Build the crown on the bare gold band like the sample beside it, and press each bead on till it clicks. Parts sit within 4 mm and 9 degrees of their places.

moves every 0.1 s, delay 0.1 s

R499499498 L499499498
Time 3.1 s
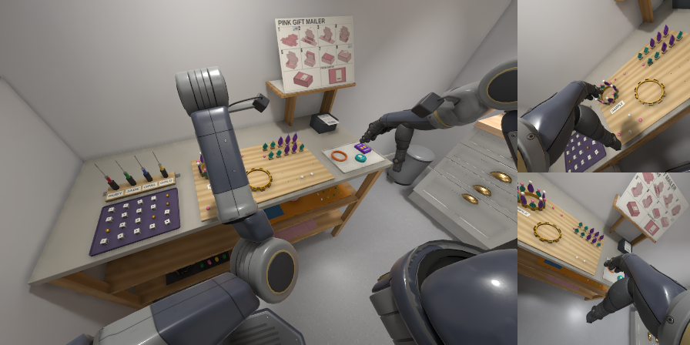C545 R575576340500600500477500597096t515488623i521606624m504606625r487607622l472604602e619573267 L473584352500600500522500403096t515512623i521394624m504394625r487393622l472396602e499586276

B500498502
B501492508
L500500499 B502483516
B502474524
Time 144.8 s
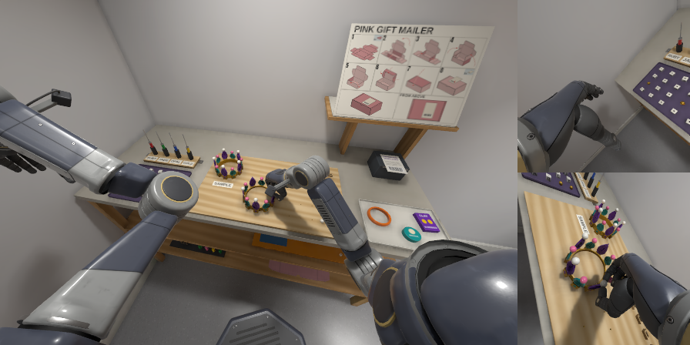C545 R512634351500600500448500585003t517533606i518559607m507543569r490541561l478539556e569630285 L370583331500600499589500454096t515512623i521394624m504394625r487393622l472396602e452578304

R500499499t500499500i500501500
Rt500497500i500502500
R500498499t500496501i500503500
R500497499t500495502i500504500
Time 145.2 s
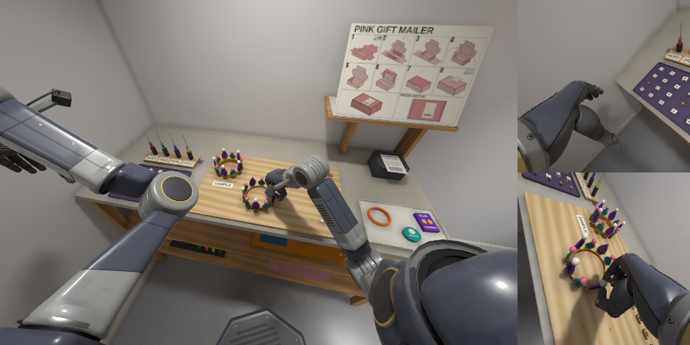C545 R512634350500600500448500585006t517531606i518560608m507543569r490541561l478539556e569630285 L370583331500600499589500454096t515512623i521394624m504394625r487393622l472396602e452578304

R500491499t500496500i499506500m500500502r500500502l500500502
R502485499i499505500m500500504r500499503
R509486495500499500500
R519491491500498500500m500500503r500500502l500500502
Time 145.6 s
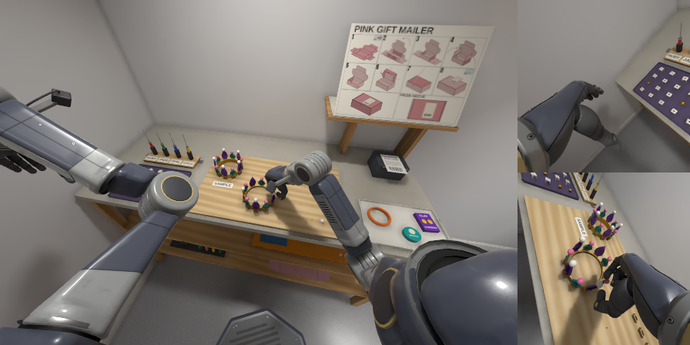C545 R513629350500600500448500585014t517526606i517567608m507543572r491540564l478539557e570629288 L370583331500600499589500454096t515512623i521394624m504394625r487393622l472396602e452578304

R534501485501497500500r500500502
R547510479501495501500e506516456
R554518476501494501500l501500501
R555522476501494500500
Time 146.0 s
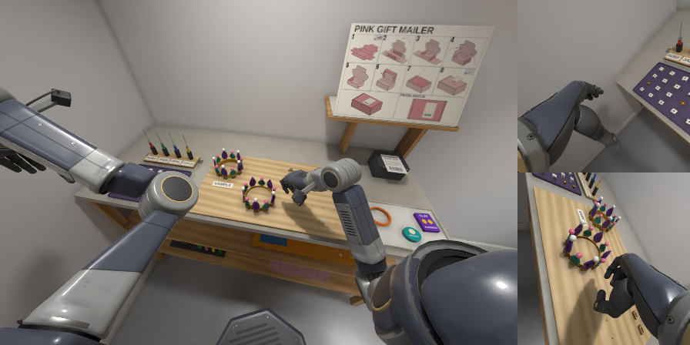C545 R529631343499600501443498582014t517526606i517567608m507543574r491540566l478539559e572632277 L370583331500600499589500454096t515512623i521394624m504394625r487393622l472396602e452578304

R553525477500494500500
R548526479500495500500
R536524483500496500500
R524519489500497500500
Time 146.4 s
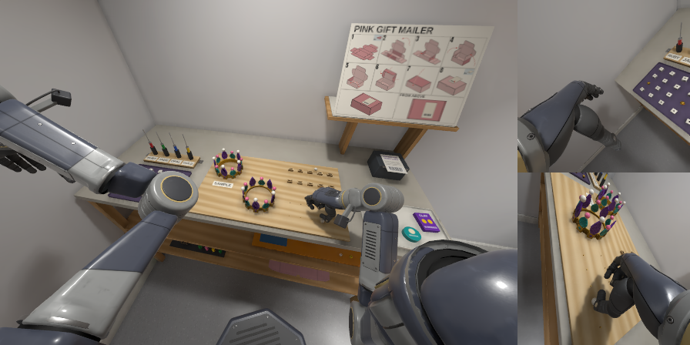C545 R551642334497600503437496578014t517526606i517567608m507543574r491540566l479539560e562639257 L370583331500600499589500454096t515512623i521394624m504394625r487393622l472396602e452578305

R512511494
hold
hold
hold
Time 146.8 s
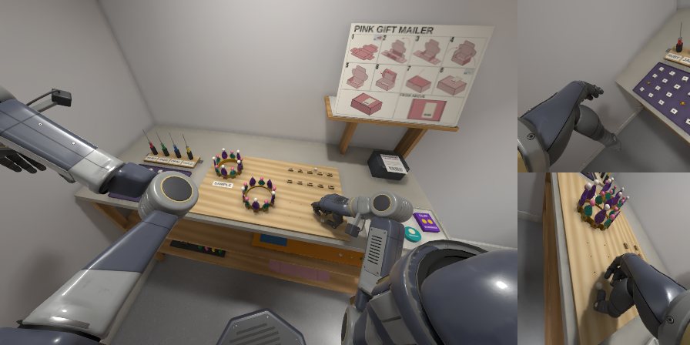C545 R555646332497600503435496576014t517526606i517567608m507543574r491540566l479539560e557640254 L370583331500600499589500454096t515512623i521394624m504394625r487393622l472396602e452578305

hold
R500506500t500504500i500496500
R500513500500500499500t500505500i500495500
R500512499
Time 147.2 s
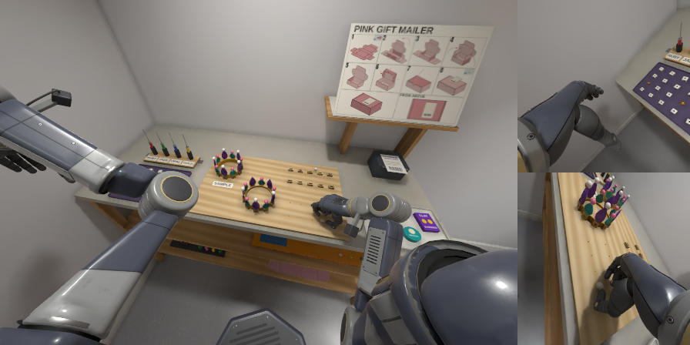C545 R555648333498600503435496576012t517528606i517565608m507543574r491540566l479539560e557640254 L370583331500600499589500454096t515512623i521394624m504394625r487393622l472396602e452578305

R500508499t500503500i500495500
R500504499i500495500
Rt500502500i500495500
Rt500503500i500495500
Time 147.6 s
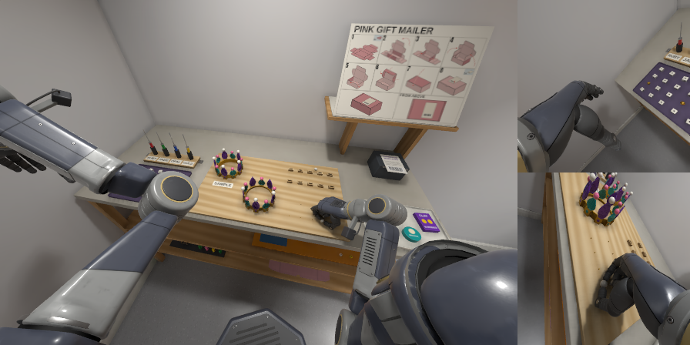C545 R555651333498600503435497576005t517531606i518560608m507543574r491540566l479539560e553641253 L370583331500600499589500454096t515512623i521394624m504394625r487393622l472396602e452578305

R500502500i500497500
Rt500501499i500498499m500500499r500500499l500500499
Rm500500498r499500497l500500498
Rt501502499i501497499m500500497l500500497
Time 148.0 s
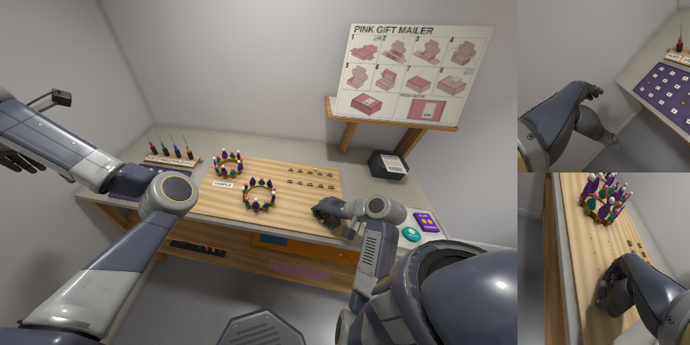C545 R555651333498600503435497576004t517532606i518559608m507543573r491540565l479539559e554641253 L370583331500600499589500454096t515512623i521394624m504394625r487393622l472396602e452578305

R500500499m500500497r500500497
R500494499
R499488500
R493483504m500501498r500501499l500501499
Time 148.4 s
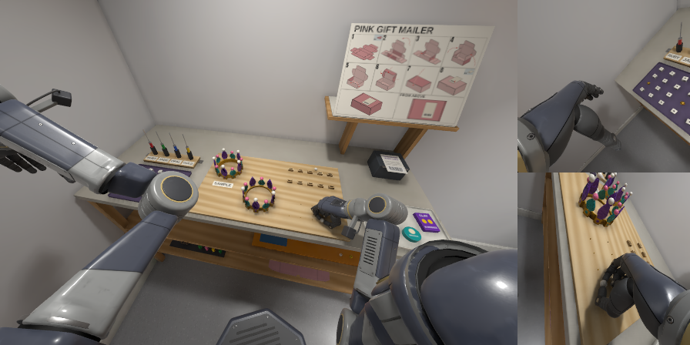C545 R555649333498600502435497576003t518533606i519558608m507543570r490540562l479539557e554640253 L370583331500600499589500454096t515512623i521394624m504394625r487393622l472396602e452578304

R484482510
R472480520500499500500
R463479528500498500500e539487533
R457479532499498500500e536482544
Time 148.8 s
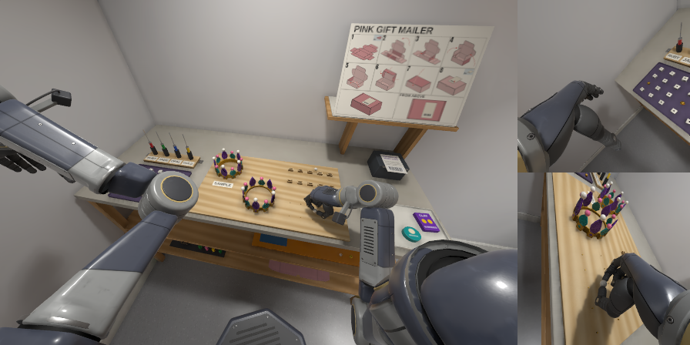C545 R546641340499600502435498576003t518533606i519558608m507544568r490541561l478540556e564639259 L370583331500600499589500454096t515512623i521394624m504394625r487393622l472396602e452578305

R455479534e525478552
R453480535500499500500
R453482535
R455484534500499500500
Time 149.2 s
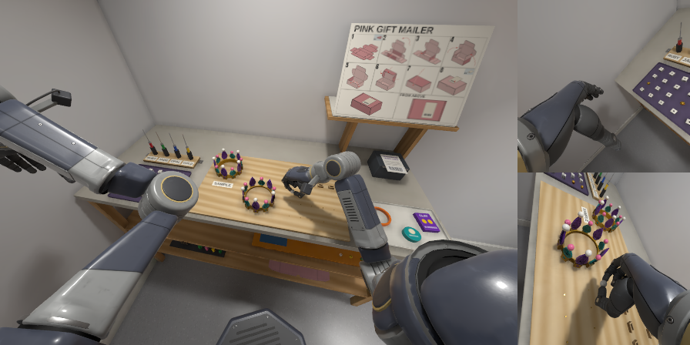C545 R526633355500600500433500574003t518533606i519558608m507544568r490541561l478540556e576629280 L370583331500600499589500455096t515512623i521394624m504394625r487393622l472396602e452578304

R459488531500499499500
R468494523
R479500515501499500500
R491501507
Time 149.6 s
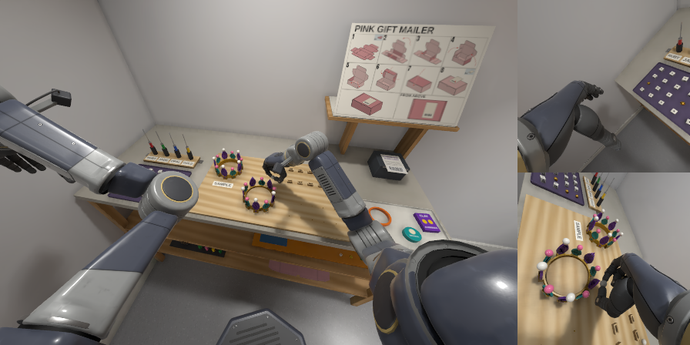C545 R511629367501600500432501573003t518533606i519558608m507544568r490541561l478540556e572620299 L370583331500600499589500454096t515512623i521394624m504394625r487393622l472396602e452578304

R498500501
hold
hold
hold
